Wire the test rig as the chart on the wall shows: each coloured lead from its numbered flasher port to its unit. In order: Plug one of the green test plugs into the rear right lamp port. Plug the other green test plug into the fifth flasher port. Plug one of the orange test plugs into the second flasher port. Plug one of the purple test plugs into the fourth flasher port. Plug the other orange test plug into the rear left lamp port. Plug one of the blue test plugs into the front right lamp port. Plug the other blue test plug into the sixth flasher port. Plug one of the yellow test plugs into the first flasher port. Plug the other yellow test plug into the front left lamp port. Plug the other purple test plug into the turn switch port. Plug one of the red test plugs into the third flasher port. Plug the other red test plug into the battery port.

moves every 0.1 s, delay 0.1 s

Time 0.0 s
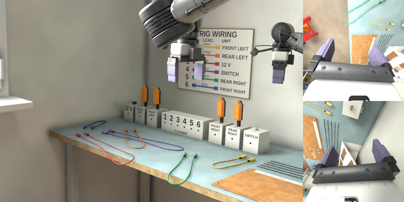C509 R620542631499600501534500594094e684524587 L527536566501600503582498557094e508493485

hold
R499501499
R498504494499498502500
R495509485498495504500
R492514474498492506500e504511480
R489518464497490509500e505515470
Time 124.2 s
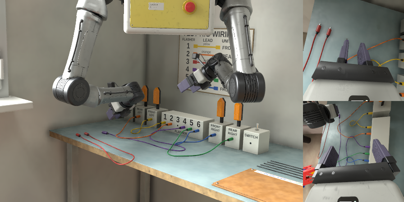C509 R536558677430561537554512583094e578542579 L456593690444565551567499575027e430551604

hold
L499502498500498500500
hold
hold
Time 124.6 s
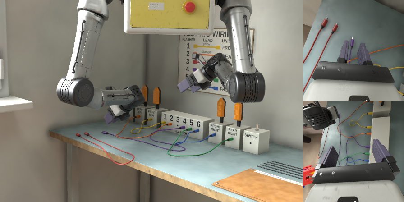C509 R536558677430561537554512583094e578542579 L454596687439566545559499581027e434552603

hold
L496511504503500506500
L491522508506500510500
L490525508505500508500
L491522507
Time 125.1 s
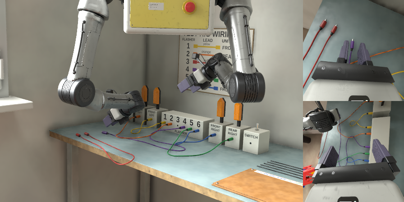C509 R536558677430561537554512583094e578542579 L453599689436561546559500581027e435552605

L494517505501500501500
L496512503
L498506501
hold
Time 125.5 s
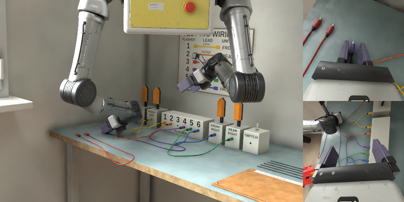C509 R536558677430561537554512583094e578542579 L449608691432556548558501581027e435553608

hold
hold
L501500500500500500473
hold
L500500500
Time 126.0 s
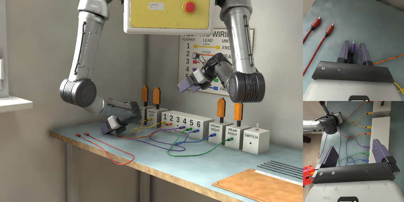C509 R536558677430561537554512583094e578542579 L449609691433556548559500581027e435553608

hold
hold
hold
L499499499
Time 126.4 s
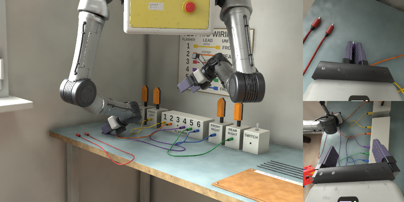C509 R536558677430561537554512583094e578542579 L449609691433556548559500581011e435553608

L495493493
L491485485
L485477475
L482471469500501500500
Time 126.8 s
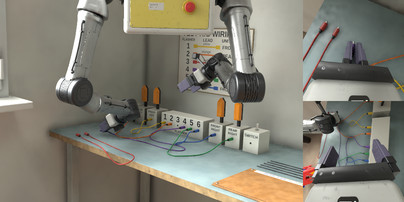C509 R536558677430561537554512583094e578542579 L447605687433556548559500581011e432552605

L484467464500504500500
L490468464500508500500
L501476469500513500500
L513485476500517501500
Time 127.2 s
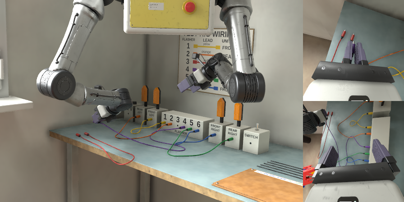C509 R536558677430561537554512583094e578542579 L442591672438557554565500576011e420544590

L526493481500519501500
L535498483500519500500
L542500481500518500500
L547501478500518500500
